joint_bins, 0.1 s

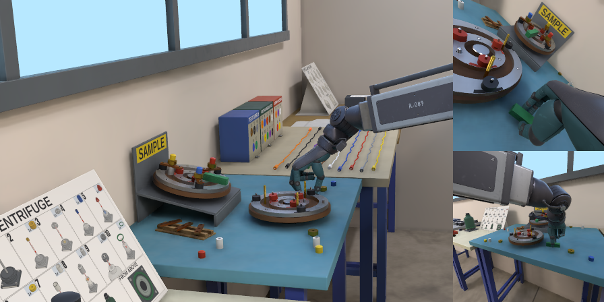R joints 43 75 24 34 -55 -65, 514 -299 868, 0 1 -100, 99 13 0, 20, tips 15 30 122, 24 65 123, 6 65 123, -8 32 78, -18 32 70. Torso joints 700. Base. Camera 244 1431 1369, 27 -94 -21, -96 -27 -4

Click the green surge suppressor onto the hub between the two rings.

128 128 128 128 128 128 37 128 128 128 128 127 128 128 127 128 128 128 128 128 128 128 128 128 128 128
